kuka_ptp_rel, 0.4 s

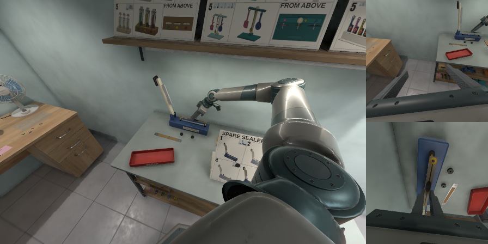R joints 81 73 -106 87 104 -38 -29, 641 -516 121, 42 28 -86, -57 82 0, 17. L joints 5 63 18 125 -91 74 -6, 535 384 343, 57 -52 -64, -62 -78 9, 128. Torso joints 801. Base. Head -36 43. Camera 121 -49 731, 59 -43 -68, -59 -81 0

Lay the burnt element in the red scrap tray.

R: PTP_REL {A1 2.82, A2 1.37, A3 -3.74, A4 14.77, A5 -12.08, A6 1.65, A7 13.41}
R: GRIP(0.3)
L: PTP_REL {A1 0.05, A2 -0.02, A3 -0.14, A4 -0.04, A5 -0.07, A6 -0.04, A7 -0.02}
